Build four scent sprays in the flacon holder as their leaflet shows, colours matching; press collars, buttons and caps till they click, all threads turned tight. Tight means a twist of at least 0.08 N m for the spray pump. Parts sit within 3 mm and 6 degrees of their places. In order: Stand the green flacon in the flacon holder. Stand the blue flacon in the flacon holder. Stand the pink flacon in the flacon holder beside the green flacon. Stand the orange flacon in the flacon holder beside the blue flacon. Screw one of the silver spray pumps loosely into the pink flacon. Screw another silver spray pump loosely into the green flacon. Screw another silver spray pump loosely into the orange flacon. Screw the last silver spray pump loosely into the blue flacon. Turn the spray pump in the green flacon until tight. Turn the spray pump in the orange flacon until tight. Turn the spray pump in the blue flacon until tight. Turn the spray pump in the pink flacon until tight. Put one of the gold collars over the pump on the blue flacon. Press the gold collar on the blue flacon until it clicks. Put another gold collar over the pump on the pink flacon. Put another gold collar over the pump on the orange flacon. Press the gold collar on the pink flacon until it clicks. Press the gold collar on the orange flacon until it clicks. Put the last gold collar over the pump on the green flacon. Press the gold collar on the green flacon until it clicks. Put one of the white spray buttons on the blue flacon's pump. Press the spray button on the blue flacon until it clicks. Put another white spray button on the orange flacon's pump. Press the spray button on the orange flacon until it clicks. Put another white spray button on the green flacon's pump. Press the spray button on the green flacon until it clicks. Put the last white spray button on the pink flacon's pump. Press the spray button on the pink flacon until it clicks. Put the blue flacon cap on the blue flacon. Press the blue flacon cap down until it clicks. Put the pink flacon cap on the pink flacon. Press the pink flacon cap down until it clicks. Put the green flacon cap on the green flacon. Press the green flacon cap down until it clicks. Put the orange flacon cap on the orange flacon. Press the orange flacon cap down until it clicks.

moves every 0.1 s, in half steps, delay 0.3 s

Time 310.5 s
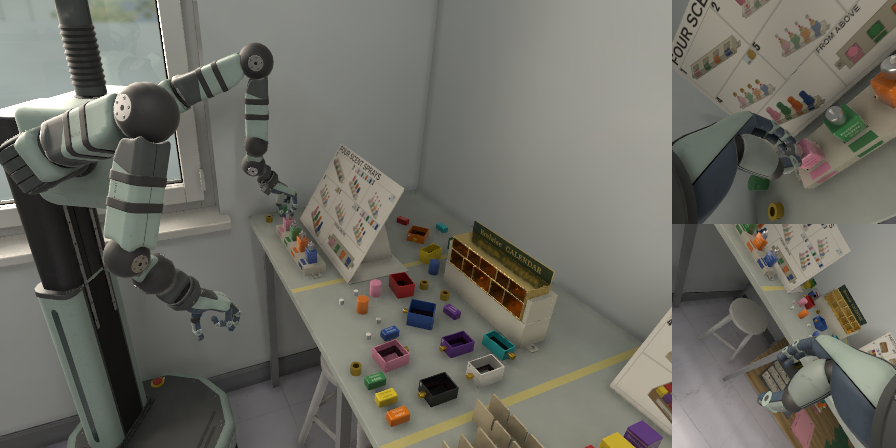C527 R442653427500600500582500557048t513509605i520569605m506570605r492533555e429542419 L464658573500600500409500458011t512473604i520448606m505451604r491464547e446540564

L500498498500566500500t501488496i499510497m500503498
L500498498498578498500t501489497i499509497m500502499
L500498498498590498500t501490497i499510497
L500500500500596498500
